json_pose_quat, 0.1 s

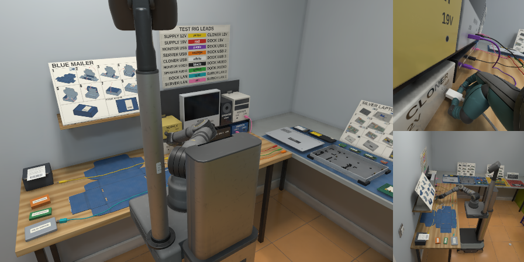R 627 -279 18, 58 -1 -82, -1 -100 0, 5, tips 15 26 90, 15 50 91, 6 38 53. Base. Camera -622 371 753, 78 -48 -40, -53 -85 -1
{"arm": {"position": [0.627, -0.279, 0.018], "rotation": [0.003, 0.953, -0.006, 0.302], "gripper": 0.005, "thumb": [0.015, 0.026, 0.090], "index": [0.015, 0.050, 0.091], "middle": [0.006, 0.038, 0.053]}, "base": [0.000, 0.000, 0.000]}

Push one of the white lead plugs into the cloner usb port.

{"arm": {"position": [0.635, -0.278, 0.018], "rotation": [0.010, 0.953, -0.028, 0.303], "gripper": 0.000, "thumb": [0.018, 0.047, 0.079], "index": [0.020, 0.031, 0.078]}}
